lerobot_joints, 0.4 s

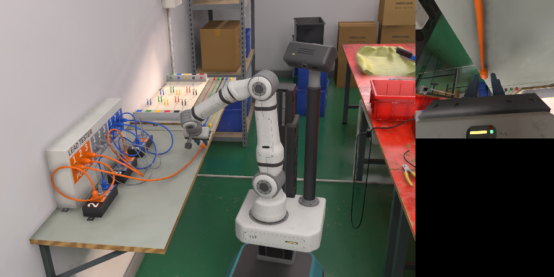R joints 97 -2 127 -48 60 -71, -129 -348 30, -64 -1 -76, 1 -100 0, 27. Torso joints 228. Base. Camera 1663 315 897, -86 -31 -41, -31 95 -5
{"j1.pos": 97.4, "j2.pos": -2.2, "j3.pos": 126.6, "j4.pos": -47.8, "j5.pos": 59.6, "j6.pos": -71.4, "grip.pos": 25, "t1.pos": 227.8, "forward.pos": 0.0, "left.pos": 0.0, "turn_left.pos": 0.0}

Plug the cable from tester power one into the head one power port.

{"j1.pos": 97.7, "j2.pos": -0.9, "j3.pos": 128.2, "j4.pos": -49.3, "j5.pos": 57.4, "j6.pos": -69.0, "grip.pos": 25, "t1.pos": 227.7, "forward.pos": -0.1, "left.pos": 0.0, "turn_left.pos": 0.0}
